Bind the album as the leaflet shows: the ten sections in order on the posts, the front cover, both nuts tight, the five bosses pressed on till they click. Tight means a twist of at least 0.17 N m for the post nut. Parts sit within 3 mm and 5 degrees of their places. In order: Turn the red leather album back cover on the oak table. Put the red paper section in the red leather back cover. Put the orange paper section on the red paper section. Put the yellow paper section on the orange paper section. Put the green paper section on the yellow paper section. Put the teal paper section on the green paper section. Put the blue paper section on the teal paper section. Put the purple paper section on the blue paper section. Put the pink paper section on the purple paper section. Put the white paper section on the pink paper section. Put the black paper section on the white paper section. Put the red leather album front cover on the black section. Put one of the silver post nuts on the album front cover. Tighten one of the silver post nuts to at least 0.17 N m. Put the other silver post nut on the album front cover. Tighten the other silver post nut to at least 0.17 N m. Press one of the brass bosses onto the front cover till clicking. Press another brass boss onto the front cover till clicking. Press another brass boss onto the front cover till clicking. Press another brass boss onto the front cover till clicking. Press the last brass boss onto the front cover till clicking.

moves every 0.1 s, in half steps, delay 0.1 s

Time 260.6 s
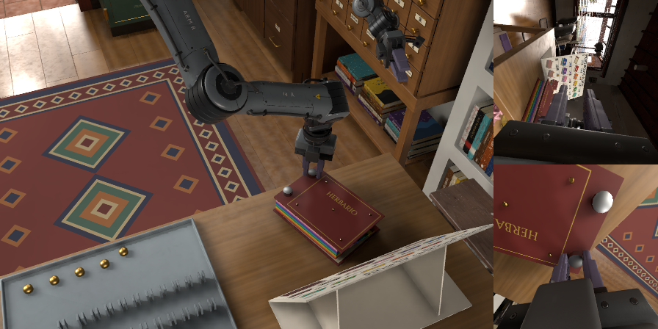C547 R537752472500600500405500530023e481653434 L600713524508508401491401491029e575642633

R500500500500530500500
R500500500500576500493
R500500500500604500504
R500500500501612498500e471532521
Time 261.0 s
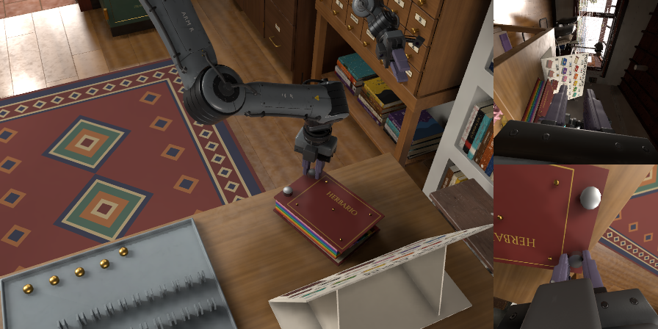C547 R537752472500600500422500563023e478656436 L600713524508508401491401491029e575642633

R500500500501612498500
R500500500500612500500
R500500500500610500500
R500500500500610500500
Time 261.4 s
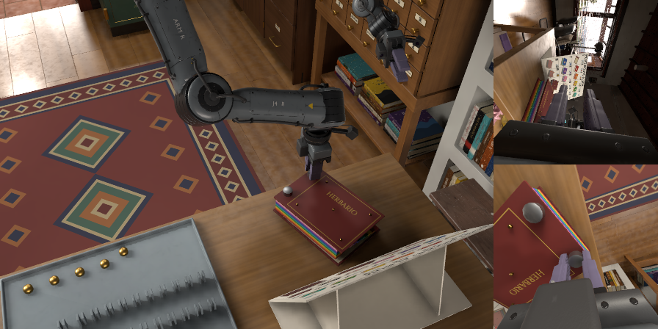C547 R537752472500600500486500599023e474661440 L600713524508508401491401491029e575642633

R500500500500612500500e477532531
R500500500500612500500
R502500501500612500500
R502500501500612500500
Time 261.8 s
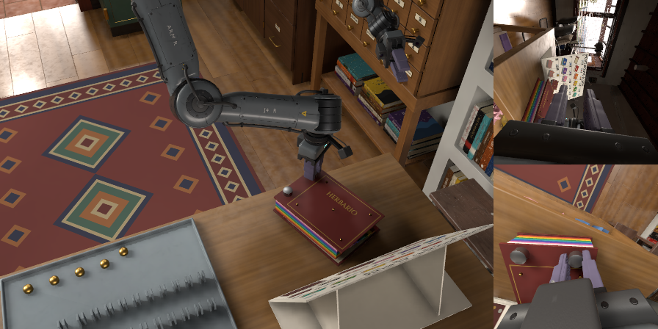C547 R537752472500600500565500576023e469668446 L600713524508508401491401491029e575642633

R502500501500612500500e477528544
R502500501500612500500
R501500502500612500500
R501500502500610500500
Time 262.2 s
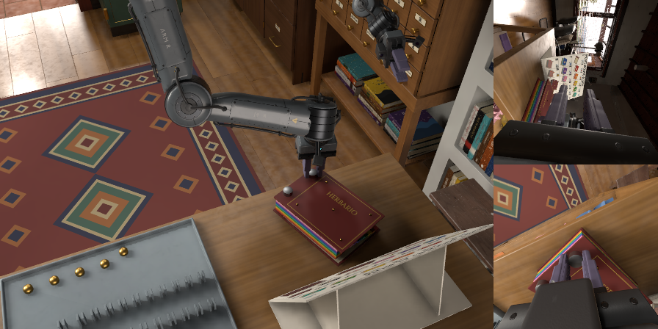C547 R537752472500600500600500490023e463675457 L600713524508508401491401491029e575642633

R501500502500610500500
R501500502500612500500e472524563
R502500501501612498500
R501500502501610498500
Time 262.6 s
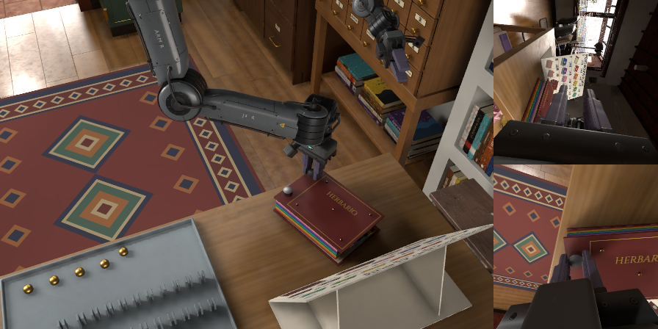C547 R537752472500600500567500425023e459678467 L600713524508508401491401491029e575642633

R501500502500612500500
R501500502500612500500
R501500502500612500500
R501500502500610500500
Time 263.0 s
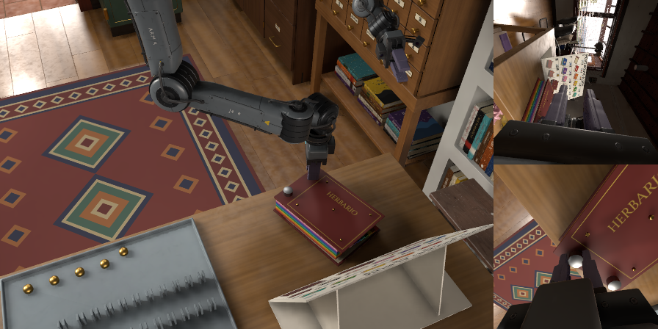C547 R537752472500600500488500401023e454681478 L600713524508508401491401491029e575642633

R501500502500610500500
R500500500500610500500
R500500500500610500500
R499500502500612500500
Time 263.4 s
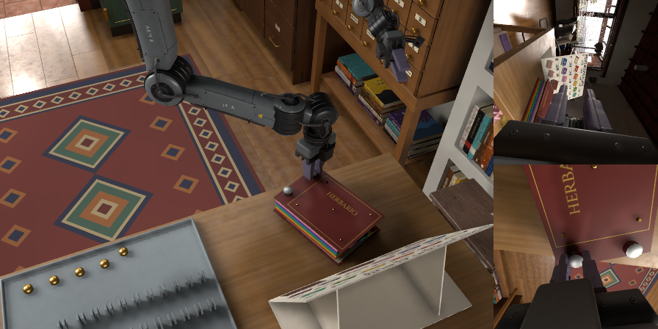C547 R537752472500600500417500444023e450682484 L600713524508508401491401491029e575642633

R499500502500612500500
R499500502500610500500
R499500502500610500500
R499500502500610500500
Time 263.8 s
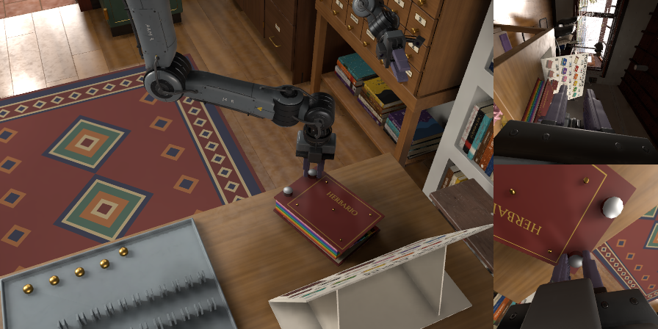C547 R537752472500600500403500525023e449682487 L600713524508508401491401491029e575642633

R499500502500582500500
R499500502500536500500
R499500502500508500500
hold
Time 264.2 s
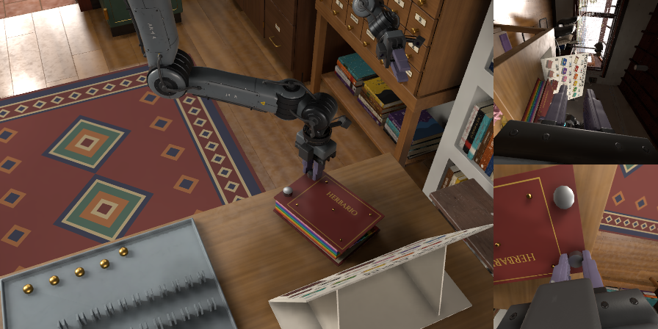C547 R537752472500600500433500574023e450682490 L601713524508508401491401491029e575642633

R499500502500498500516
hold
hold
hold
hold
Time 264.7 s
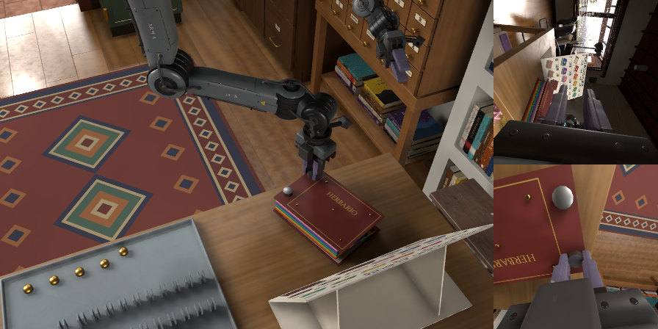C547 R537752472500600500434500575027e450682490 L600713524508508401491401491029e575642633

hold
hold
R502500499500470500500
R502500499500424500500
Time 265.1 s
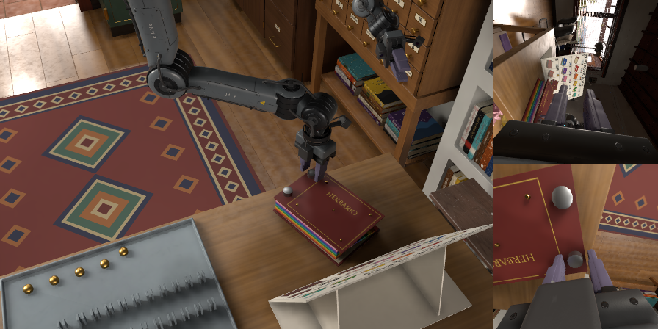C547 R537752472500600500431500572039e450682490 L600713524508508401491401491029e575642633

R501500498500396500500
R501500498500390500500
R500500500500388500500
R500500500500388500500
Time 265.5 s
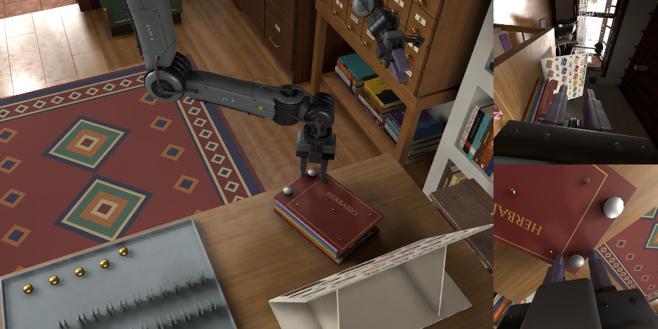C547 R537752472500600500400500493039e449682486 L600713524508508401491401491029e575642633

R500500500502390501500e506500479
R500500500502390501500
R501500498500390500500
R500500500500390500500
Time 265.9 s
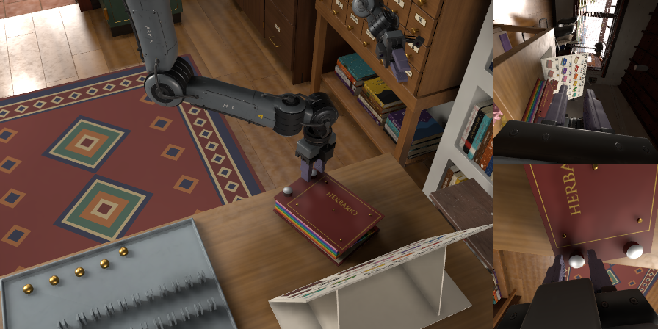C547 R538752472500600500432500427039e450682482 L600713524508508401491401491029e575642633

R500500500502390501500
R500500500502390501500
R500500500500390500500e526492459
R500500500499388502500
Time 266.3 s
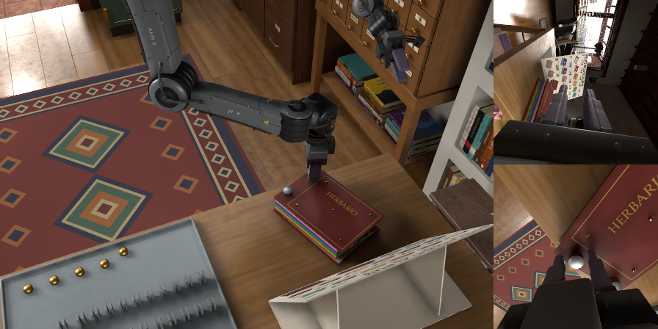C547 R537753472501600500509500400039e454681477 L600713524508508401491401491029e575642633

R502500499499388502500
R502500501502390501500
R500500500502390501500
R498500499499390502500
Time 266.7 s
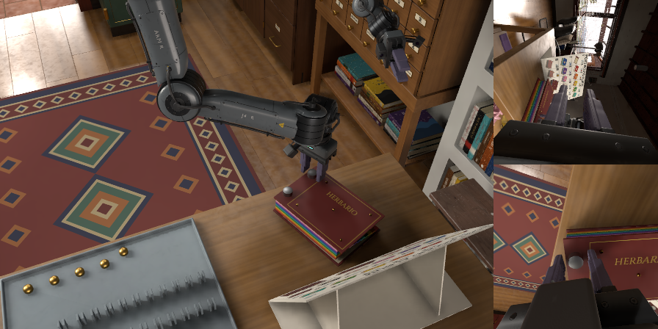C547 R538752472501600500581500442039e460678465 L600713524508508401491401491029e575642633

R498500499499390502500
R500500500502390501500
R500500500502390501500
R500500500500390500500
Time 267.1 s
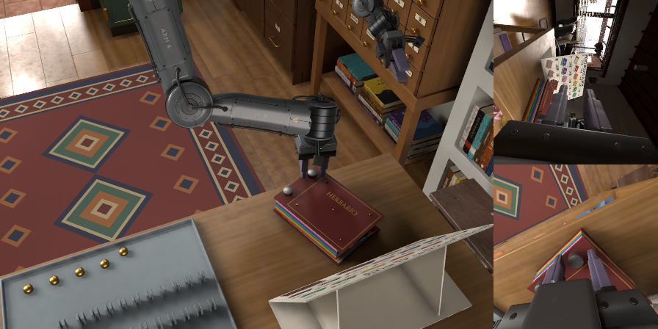C547 R537753472500600500597500522039e465672453 L600713524508508401491401491029e575642633

R502500501500390500500
R502500501502388501500e521474471
R500500500502388501500
R500500500500390500500
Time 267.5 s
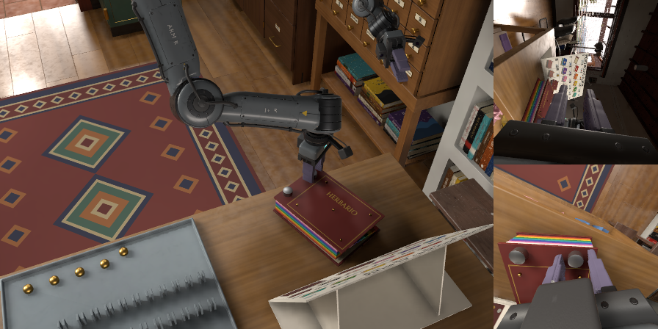C547 R537753472500600500538500593039e471665443 L600713524508508401491401491029e575642633

R500498500500390500500
R500498500500388500500
R500500500500388500500
R500500500500388500500e521474483
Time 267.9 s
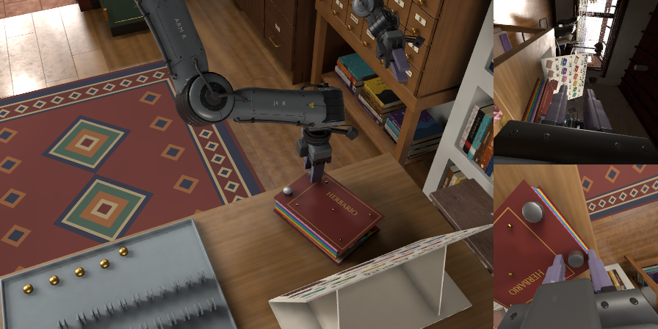C547 R537752472500600500465501594039e475660438 L600713524508508401491401491029e575642633

R500500500502388501500
R500500500499390502500
R501500498500420500500
R500498500500464500500
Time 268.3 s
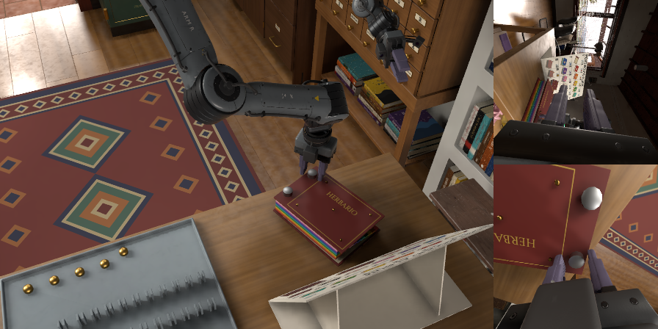C547 R538753472500600499408500539039e480653434 L600713524508508401491401491029e575642633

R498500499500492500500
hold
R500500500500500500477
hold
hold
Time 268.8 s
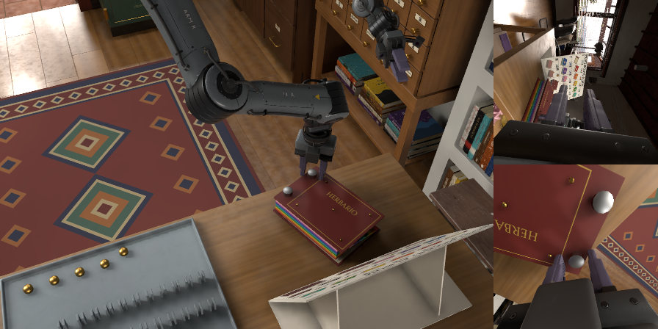C547 R537752472500600500405500530039e481652434 L600713524508508401491401491029e575642633

hold
hold
hold
hold
R502500501500530500490
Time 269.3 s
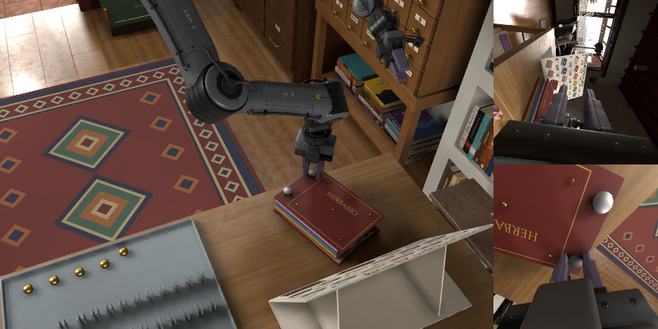C547 R537752472500600500405500530024e481652434 L600713524508508401491401491029e575642633

R502500501500576500500
R502500501500604500500
R502500501500612500500
R502500501501612498500e471534521
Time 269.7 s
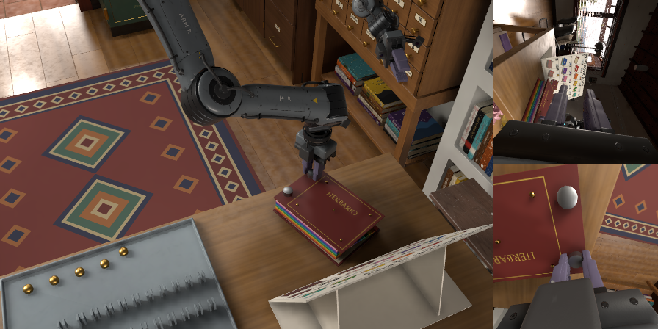C547 R537752472500600500446500584024e477657437 L600713524508508401491401491029e575642633

R502500501501612498500
R502500501501612498500
R502500501500610500500
R502500501500610500500
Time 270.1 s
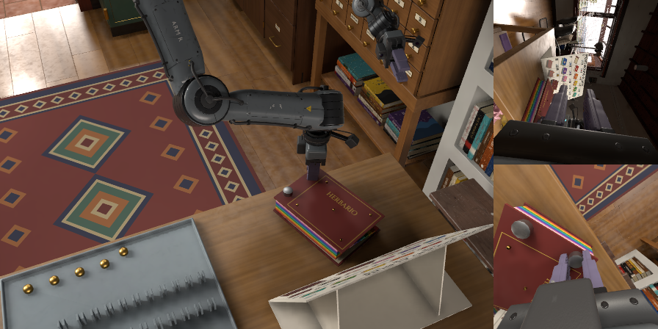C547 R537753472500600500518500598024e473662440 L600713524508508401491401491029e575642633

R502500501500612500500e474530532
R502500501500612500500
R502500501500612500500
R502500501500612500500
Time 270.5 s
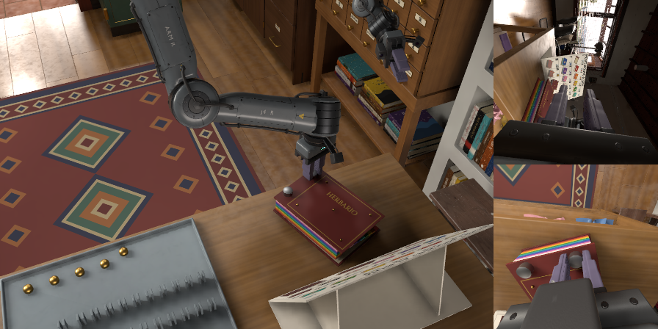C547 R537753472500600500586500552024e468669447 L600713524508508401491401491029e575642633

R502500501498612499500e477528545
R502500501498610499500
R502500501500610500500
R502500501501612498500
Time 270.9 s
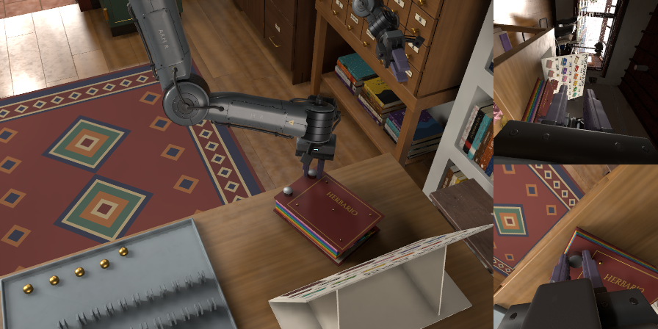C547 R537753472500600500592500460024e462676460 L600713524508508401491401491029e575642633

R502500501501612498500
R502500501501612498500
R500500500500612500500
R499500502500610500500
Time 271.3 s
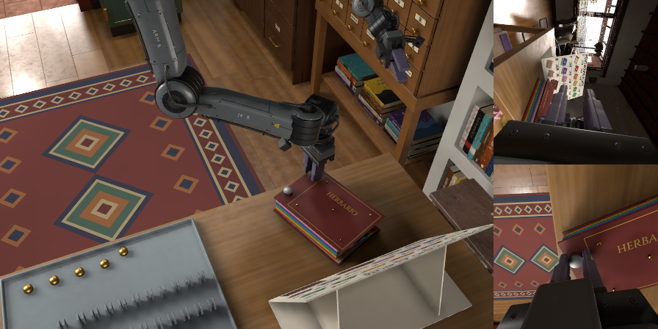C547 R537753472500600500530500404024e457680472 L600713524508508401491401491029e575642633

R499500502500610500500
R499500502500612500500
R499500502500612500500
R499500502500610500500
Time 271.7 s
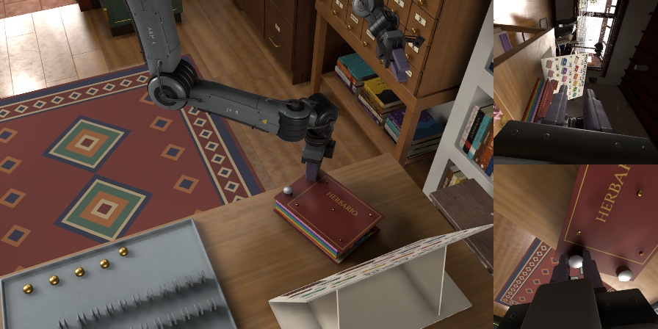C547 R537753472500600500457500410024e453681479 L600713524508508401491401491029e575642633

R499500502500610500500
R499500502500612500500
R499500502500612500500
R499500502500610500500
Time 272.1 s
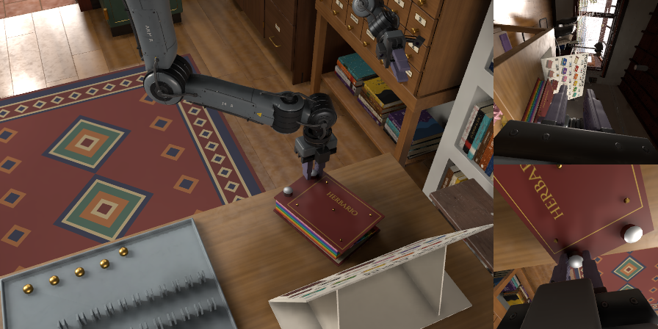C547 R537753471500600500404500473024e450682484 L600713524508508401491401491029e575642633

R499500502500612500500
R499500502500612500500
R501500502500610500500
R499500502500582500500
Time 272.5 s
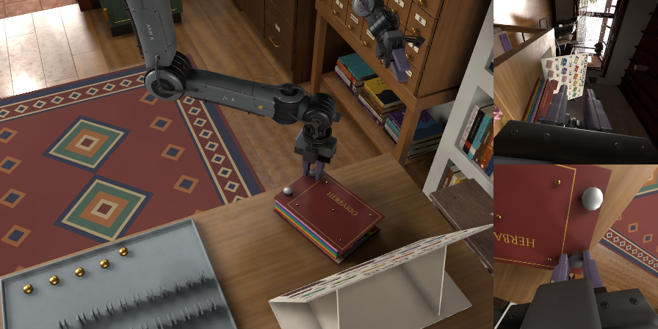C547 R537753471500600500416500554024e449682488 L600713524508508401491401491029e575642633

R499500502500538500500
hold
hold
R501500502500500500516
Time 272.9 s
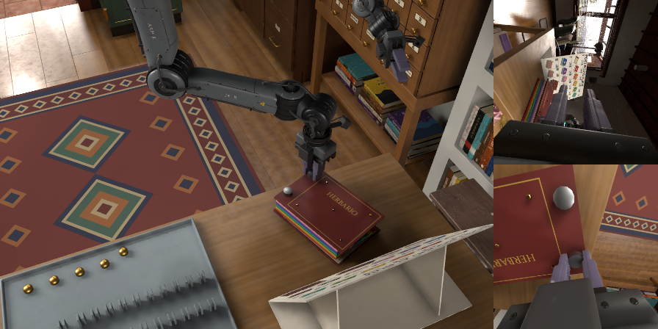C547 R537753471500600500433500574024e450682489 L600713524508508401491401491029e575642633

hold
hold
hold
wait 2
R501500498500490500500
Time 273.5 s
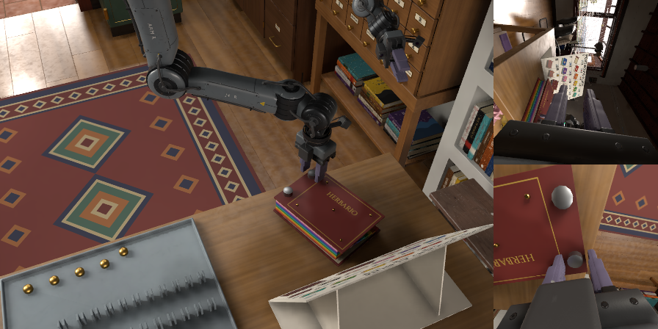C547 R537753472500600500433500574040e450682489 L600713524508508401491401491029e575642633

R501500498500454500500
R501500498500420500500
R501498498500406500500
R500500500500404500500
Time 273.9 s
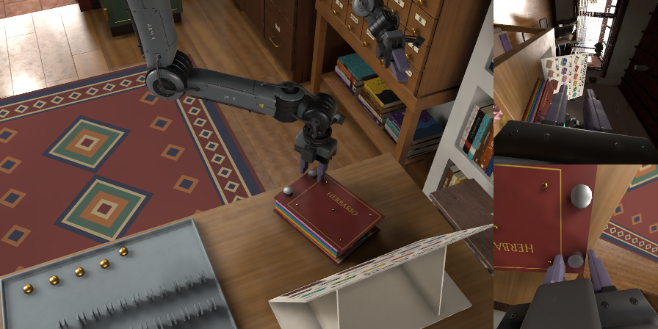C547 R537753472500600500409500541040e450682487 L600713524508508401491401491029e575642633

R500500500500402500500
R500500500500402500500
R500500500502404501500
R500500500502414501500e509498482
